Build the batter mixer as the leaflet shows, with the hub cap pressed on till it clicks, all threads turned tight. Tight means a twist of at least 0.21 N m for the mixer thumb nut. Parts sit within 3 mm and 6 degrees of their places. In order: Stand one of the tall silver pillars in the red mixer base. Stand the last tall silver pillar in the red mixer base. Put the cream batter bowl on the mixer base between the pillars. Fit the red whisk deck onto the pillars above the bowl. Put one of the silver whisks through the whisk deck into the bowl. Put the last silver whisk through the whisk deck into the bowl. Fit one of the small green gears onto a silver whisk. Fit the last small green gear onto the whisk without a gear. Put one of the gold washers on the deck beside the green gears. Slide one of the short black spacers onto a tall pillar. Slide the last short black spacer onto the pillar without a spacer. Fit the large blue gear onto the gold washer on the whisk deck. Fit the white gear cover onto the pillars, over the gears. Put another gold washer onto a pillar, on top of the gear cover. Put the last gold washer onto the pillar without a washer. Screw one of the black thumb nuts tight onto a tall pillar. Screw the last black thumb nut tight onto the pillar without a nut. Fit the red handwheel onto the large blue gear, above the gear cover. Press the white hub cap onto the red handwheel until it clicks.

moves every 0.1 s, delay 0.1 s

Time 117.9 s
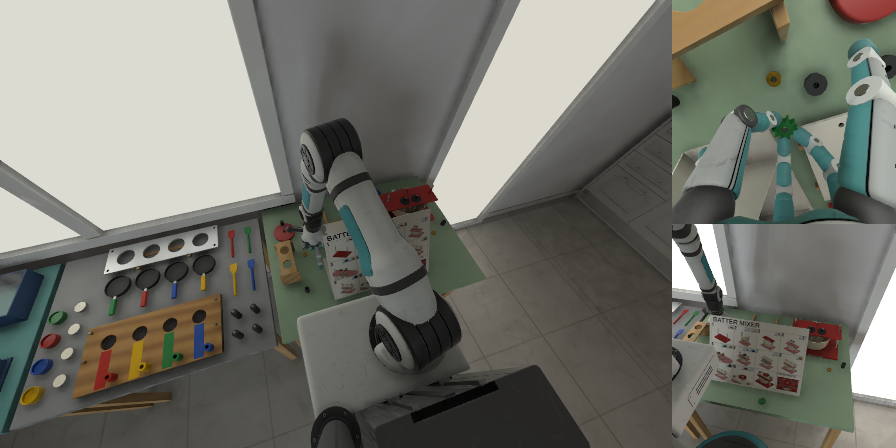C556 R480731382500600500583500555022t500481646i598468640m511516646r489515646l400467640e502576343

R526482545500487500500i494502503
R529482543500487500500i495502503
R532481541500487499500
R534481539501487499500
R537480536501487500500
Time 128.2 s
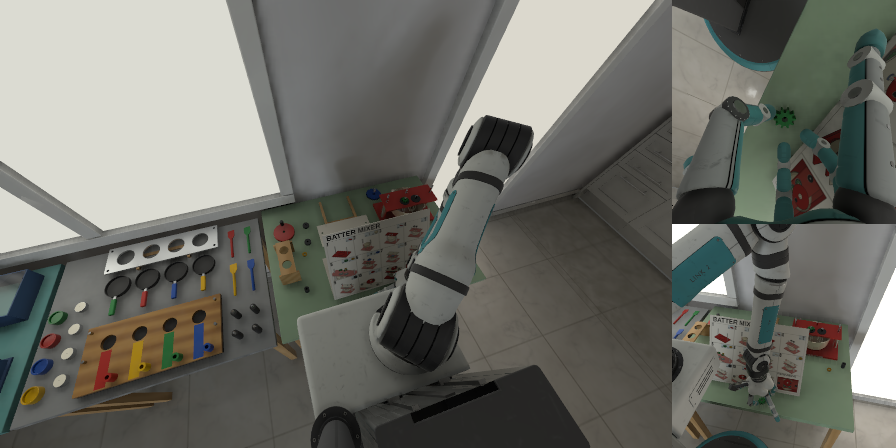C556 R566739329500600500516500599044t500470646i606465635m517524647r482525646l387464629e573576341

R500514501
R500514500
R500509499
R500504499
hold
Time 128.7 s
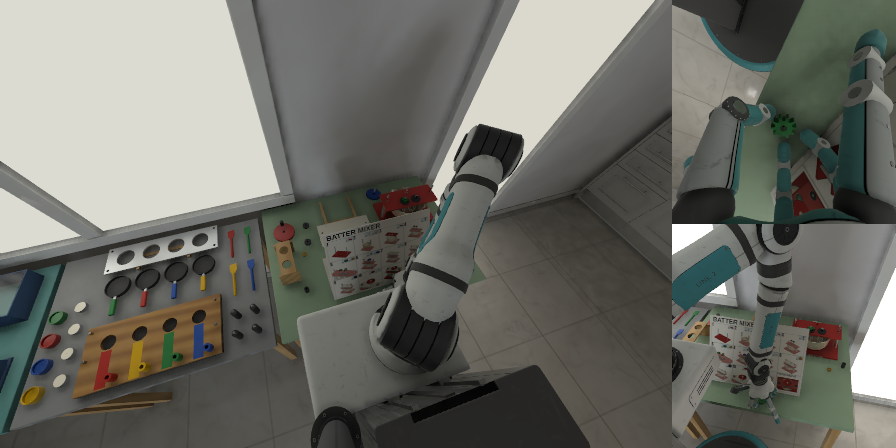C556 R566745329500600500516500599044t500470646i606465635m517524647r482525646l387464629e574582343

hold
hold
Rt500503500i507498494m498497500r502498500
Rt500505500m497496500r502497500
Rm497495500r502497500
Rt500505500m497495500r502497500
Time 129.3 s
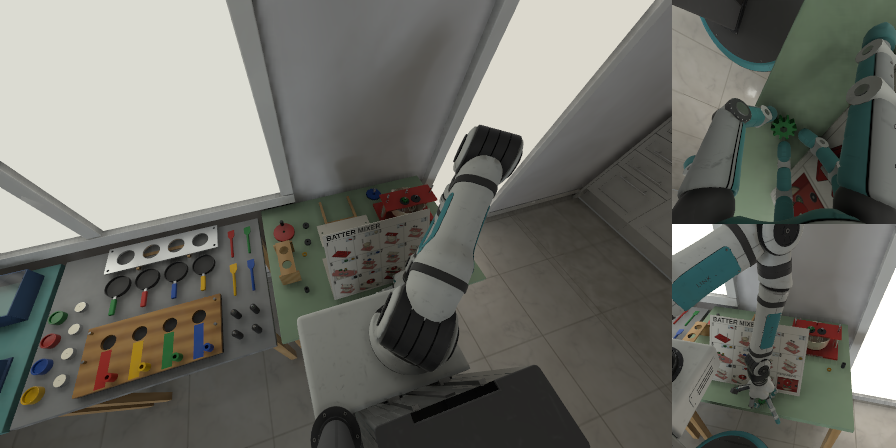C556 R566745329500600500516500599037t500474646i611464631m515521647r484522646l387464629e574582344

Rt500505500m497495500r502497500
Rm497495499r502497500
Rt500505500m496495499r503496500
Rt500505500m497496500
Rt500499500m500501500r503496500
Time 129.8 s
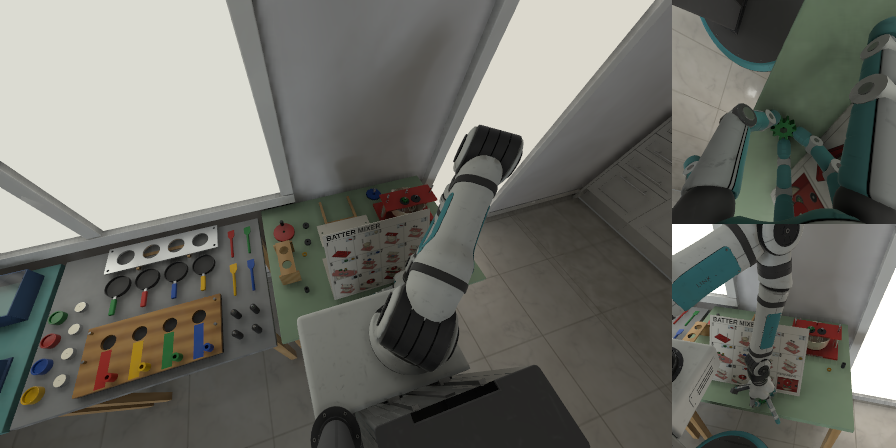C556 R566745329500600500516500599025t500480647i612463630m511516647r487518646l387464629e574582344

Rm501500499r503496500
Rt500499499r501498500
Rt500507497m497495498r501499498l501500501
Rt500512495i497501503m494493497r502497497l504501504
Rt500508497i494502506m496495498r501498498l507502506
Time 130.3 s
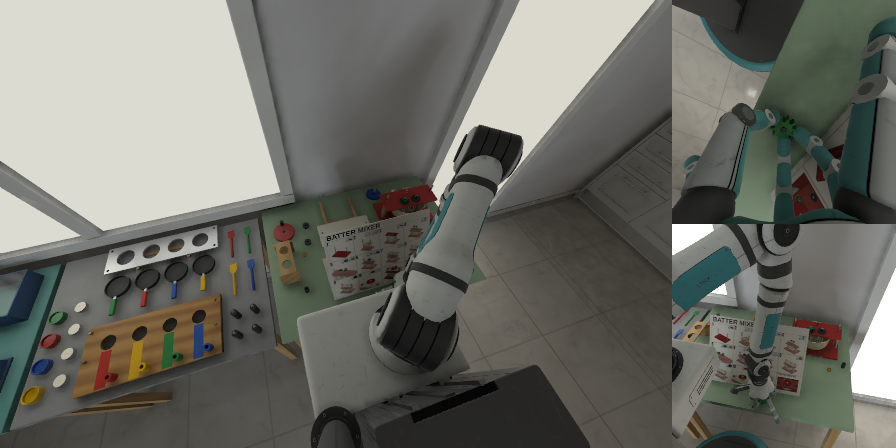C556 R566745329500600500516500599023t500481646i612464630m511516647r488517646l388464630e574582344

R500494499i492503507m497493497r502496498l507502506
R500484499t500507497i493502506m497492496r503495497l506502505
R501470500500501500500t500508497i494502505m496491496l506502505
R502456502i495502504l506502505
R504448505500501500500t500509496r503495498
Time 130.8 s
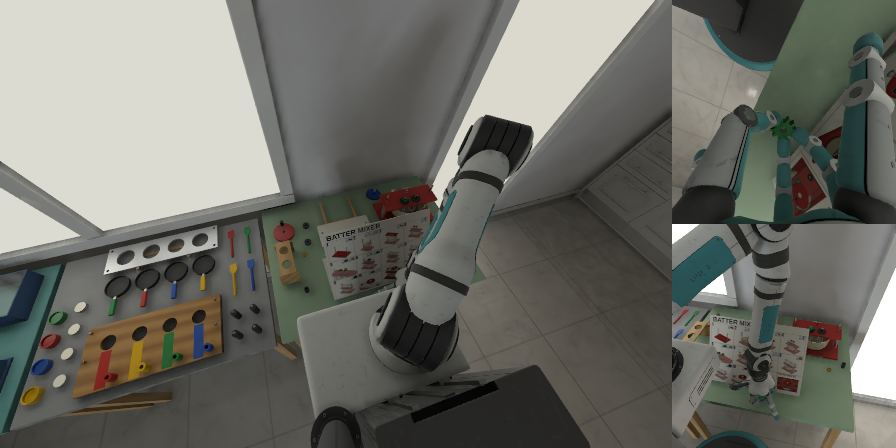C556 R567733330500600500516500599023t500481647i602467638m511515647r488516645l398467638e571569337

R507446508500502500500t500510495m496491496r504495498
R510447512500503500500t500511494m495490494r504494497
R512448516500503500500t500512494m495489494
R515450520500503500500i499500500
R517453524500504500500
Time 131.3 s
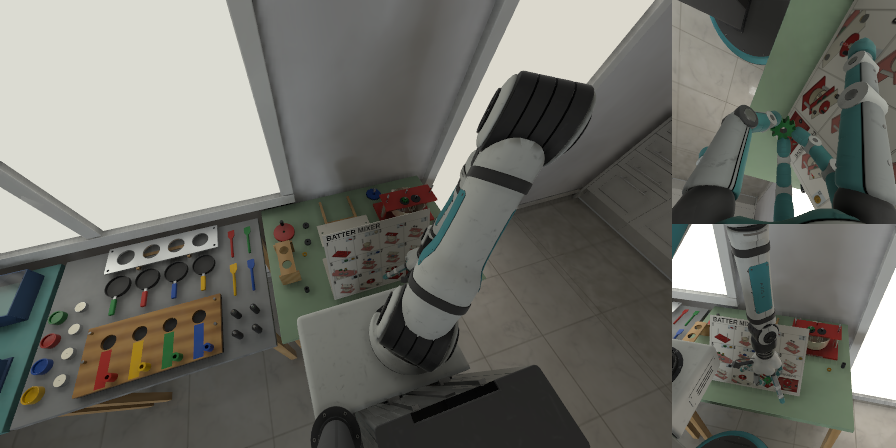C556 R572706337500600500521500598022t500481647i600468640m510515647r488516646l400468640e560544316

R519457528500506500500
R521460532500506500500i496501502
R522463537500506500500i494502503
R522466541500507500500
R521470544500508500500i495502503m495489494
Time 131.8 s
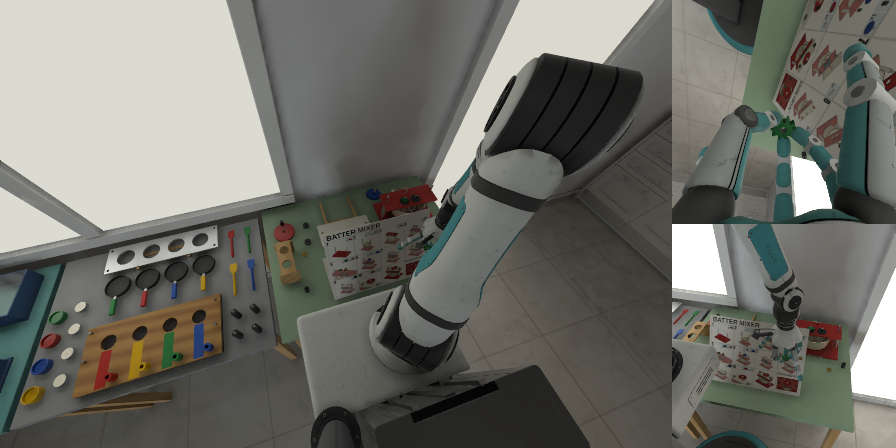C556 R583685355500600500532500595022t500481647i594469643m510515647r488516646l400468640e555537306

R520474546500509500500i495502503
R517477548500509500500
R515480550500508500500
R513483552500509500500
R511486553500509500500
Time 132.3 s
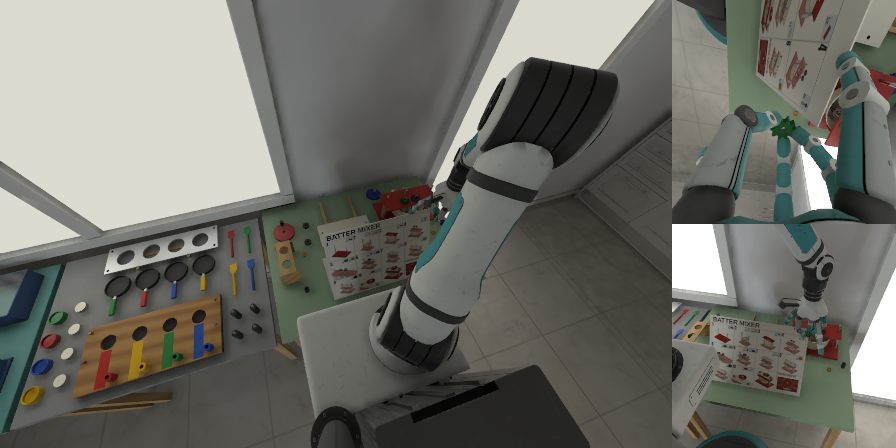C556 R592673381500600499547500588022t500481647i590471645m510515647r488516646l400468640e557542314

R508489554500509500500
R504493554501509500500m496488493
R501499552501508500500
R499505549501508500500
R498512544501507500500
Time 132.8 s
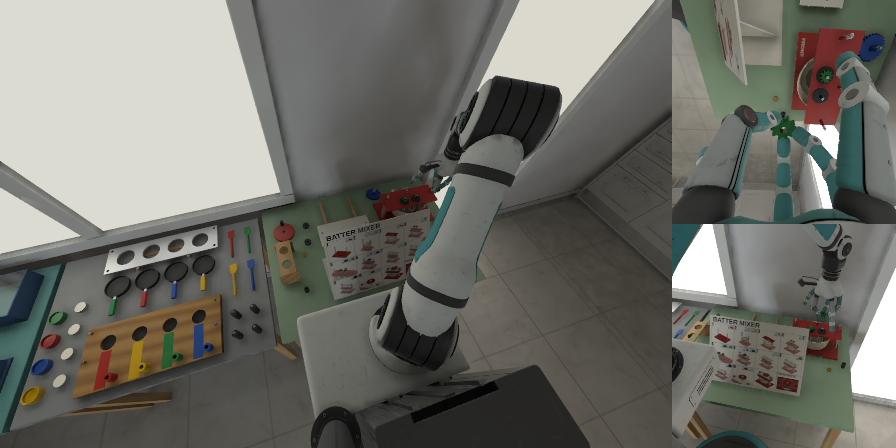C556 R594671410500600499561501580022t500481647i589471645m511514646r488516646l400468640e560555330

R496519539501506500500
R496525533501505500500
R496531527501504500500
R496537521501504500500
R497543514
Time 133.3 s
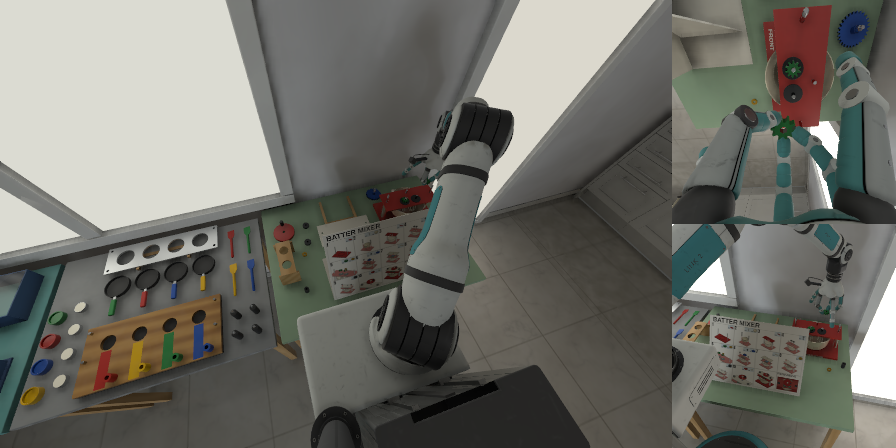C556 R593686427499600499568501573022t500481647i589471645m511514646r488516646l400468640e562574344

R498542508501501500500
R499535503
R499522500t500511494m495488494r503495498
R499510499
hold
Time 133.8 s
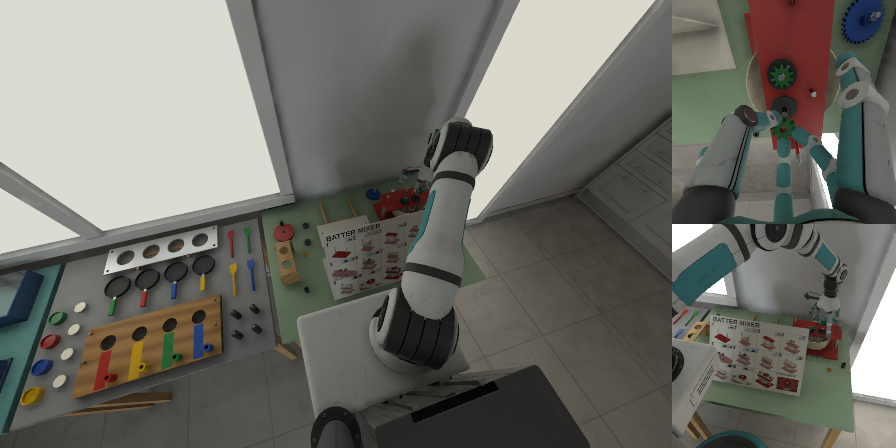C556 R592702430499600500569501573022t500481647i589471645m511514646r488516646l400468640e563584349

hold
hold
R499500498
R499502498500499500500
R500504499500498500500
R500505499501498500500
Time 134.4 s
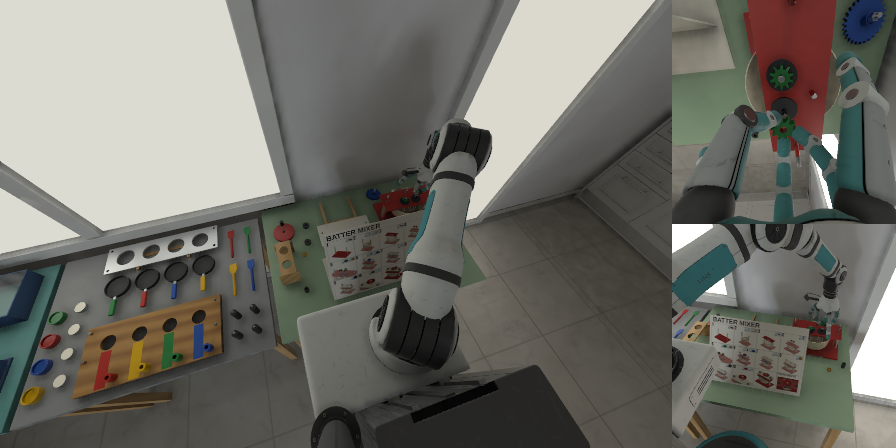C556 R592704430499600500567501574022t500481647i589471645m511514646r488516646l400468640e563585349

R500505499501498501500
R499504499501498501500
R500504499500498500500
R499504499500499500500
R499505499
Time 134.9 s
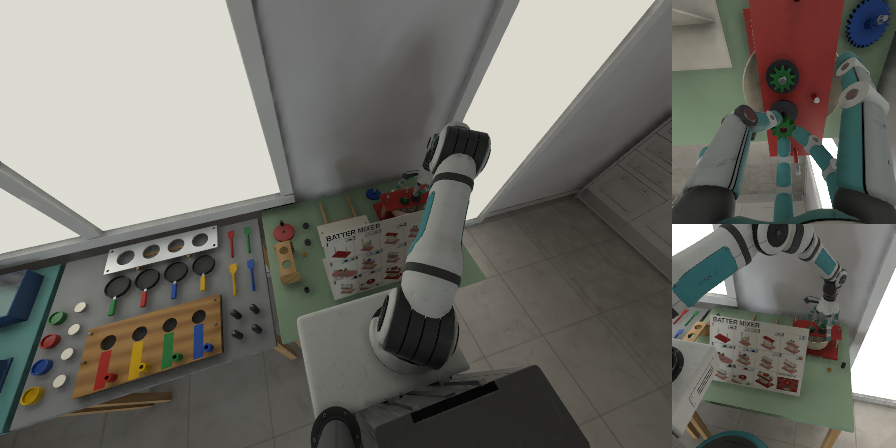C556 R592707430498600500565501576022t500481647i589471645m511514646r488516646l400468640e564587350

R499505498
R500505498
R500504498
R500504499
R499505499
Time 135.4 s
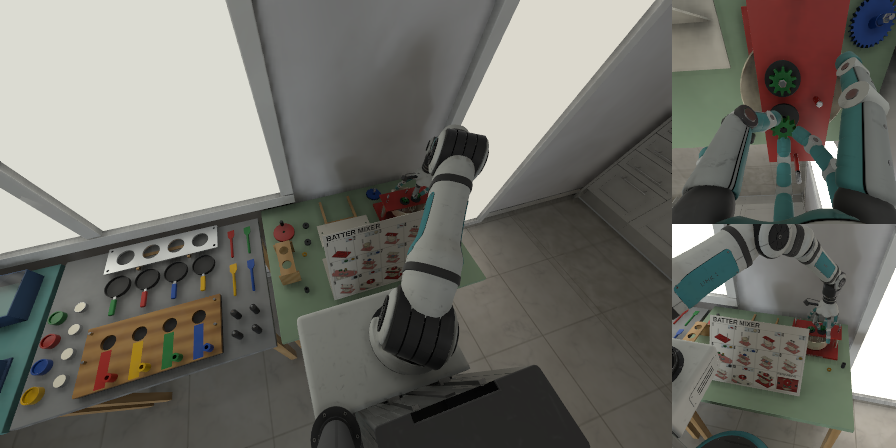C556 R592710430498600500565501576022t500481647i589471645m511514646r488516646l400468640e564589350

R499505499
R499505499
R500504498t500511495m494487493
R500504498
R500504499
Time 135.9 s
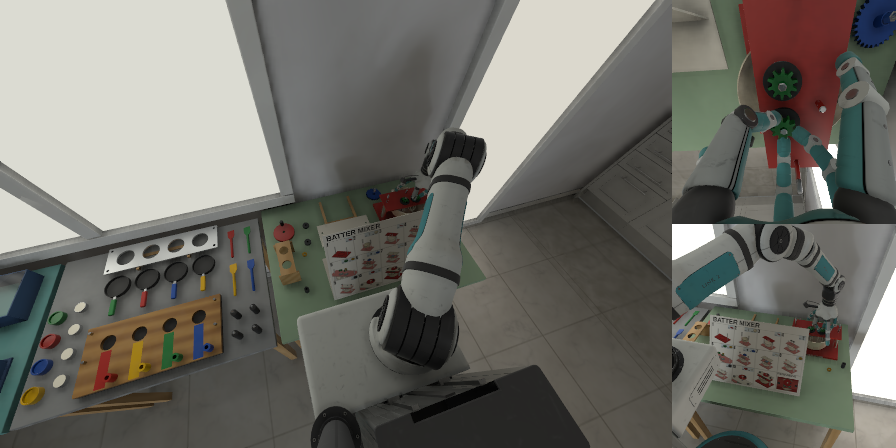C556 R592713429498600500565501576022t500480647i589471645m511514646r489516646l400468640e564591351

R499505499
hold
hold
Rt500506497m497494497r501498499
R500500499t500499500m500499500r500499500
Rm500501500r500501500
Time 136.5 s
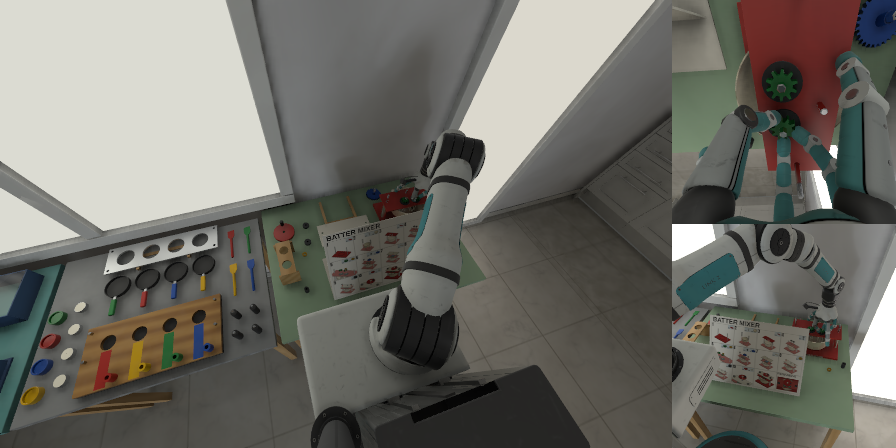C556 R592714430498600500565501576023t500480647i589471645m511514646r488516646l400468640e565592351

Rm501500500r500501500
Rt500499500m501501500r499501500
R499500498r499501500
R499497498t500494500i502499499m504504500r497504500l499500499
R499493498t500492499i512496493m506508499r495507500l493498495
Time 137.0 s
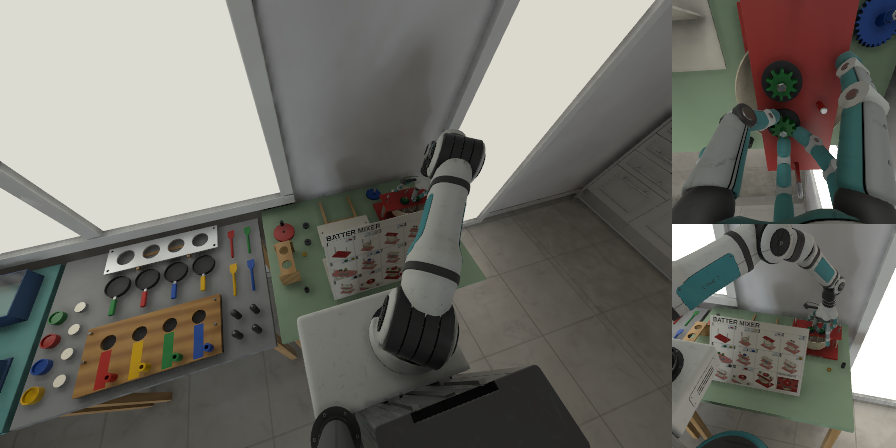C556 R592714430498600500565501576026t500478647i589471645m512516646r488517646l400468640e565592351

R499489499500500499500t500495499i513496492m505507500r496506500
R500488499i513496492m502504500r498503500l492497493
R499492499500499499500t500501500i512496491l493498494
Ri510496491l494498494
R499499499500500499500i507497493
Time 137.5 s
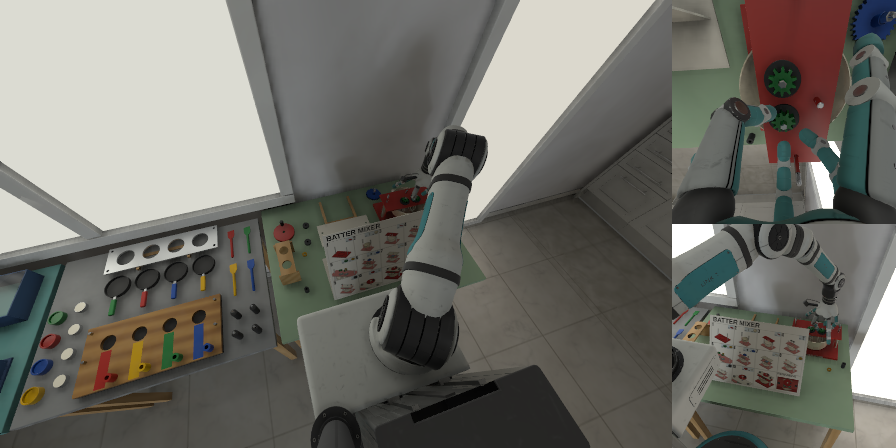C556 R592710430499600500565500576040t500472646i607466635m517522646r483523646l391465632e564589351

Ri505498496
Rl498499499
R500498499
hold
hold
Rt500497501m501502501r499502501
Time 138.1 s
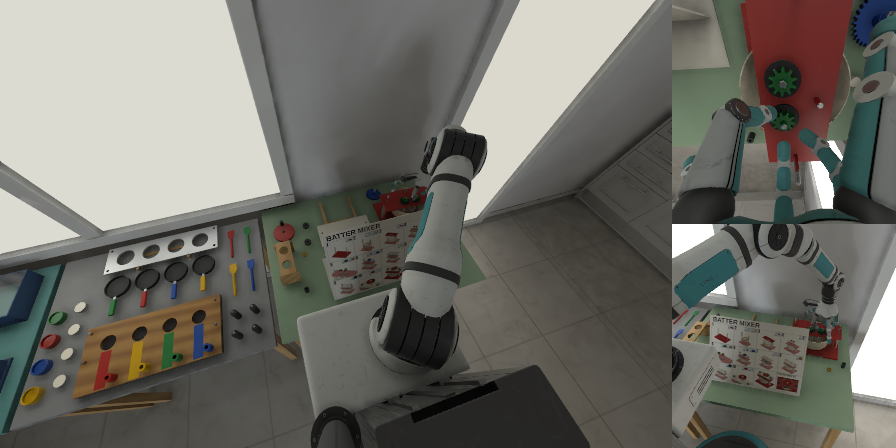C556 R592710430500600500565500576040t500473647i613463629m517522646r483523646l387463629e564589350

Rt500482505m510514505r490514505
Rt500462506m522530506r477532506
Rt500450501m531543501r469542501
Rt500457496m526537496r473536496
Rt500472494m517524494r483523494
hold
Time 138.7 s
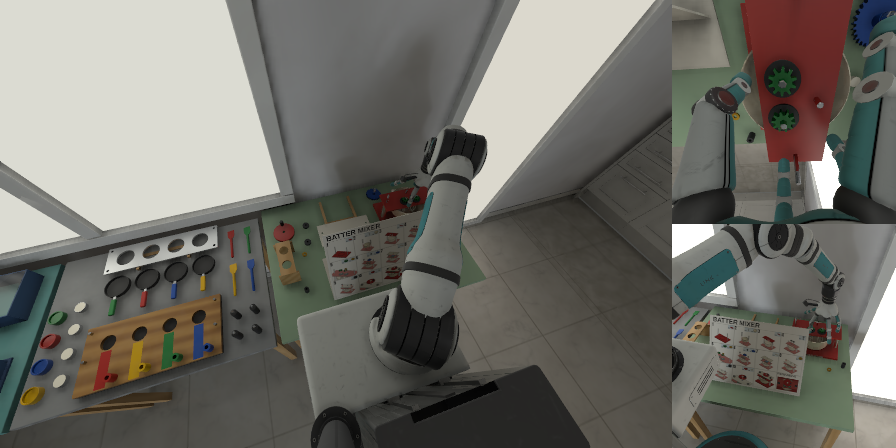C556 R592710430500600500565500576148t500417650i613463629m548566650r452566650l387463629e564589350

hold
Rt500498499
R499494498t500509499m499498499r502498499
R498484498t500513500m496495500r504495500
R496472499t500512500m495492500r506492500
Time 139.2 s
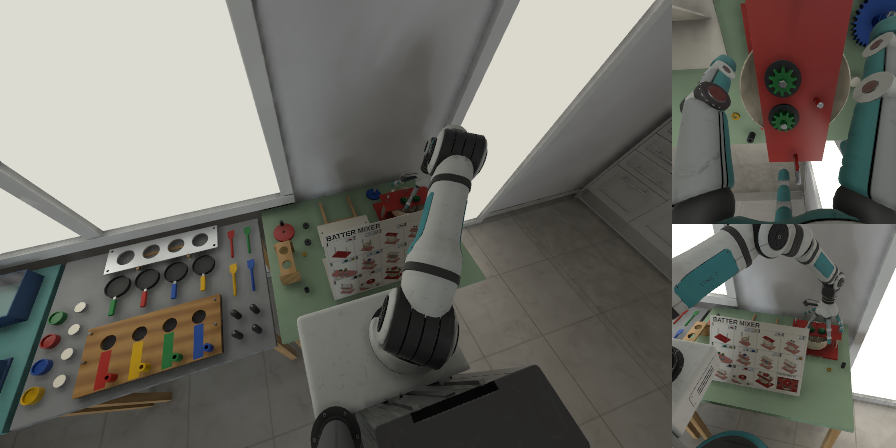C556 R592709429500600500565500576158t500414647i613463629m551571647r448571647l387463629e563587350

R494461499500501500500t500509500m494492500r506492500
R490455499t500506500m494491500r506492500
R486453499500502500500t500505499m494492499r506492499
R479455498499502500500t500504499m494492499r506492499
R473457498499503500500t500505500m494491500r506492500
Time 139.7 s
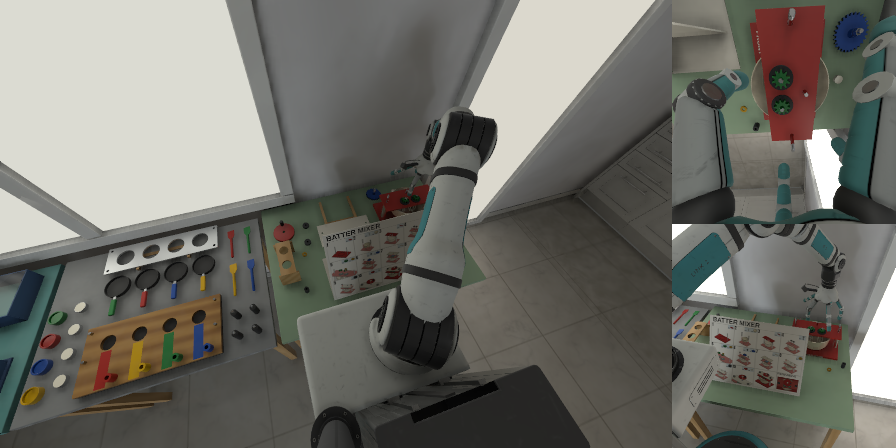C556 R587687430500600501567499574128t500428647i613463629m542558647r458558647l387463629e558572344

R468460498500504500500t500506500m493491500r506492500
R464464496500504500500t500507500m493491500r507491500
R460468495500505500500t500508500m493491500r507490500
R456472494500505501500t500508500m493491500r507490500
R453476493500506501500t500508500m493490500r507491500
